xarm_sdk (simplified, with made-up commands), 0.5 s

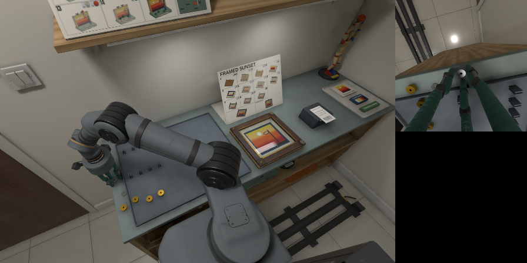R 523 317 14, 0 0 -100, 87 50 0, 34. Base. Head -26 50. Camera 9 135 824, 58 -28 -77, -43 -90 0
arm.set_servo_cartesian([522.8, 316.7, 14.0, 179.8, 0.2, 119.8])
arm.set_gripper_position(226)
base.move(0.0, 0.0, 0.0)
head.move(-25.6, 50.4)

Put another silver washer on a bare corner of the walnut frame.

arm.set_servo_cartesian([522.9, 316.7, 13.0, 179.7, 0.2, 119.8])
arm.set_gripper_position(87)
head.move(-25.5, 50.4)
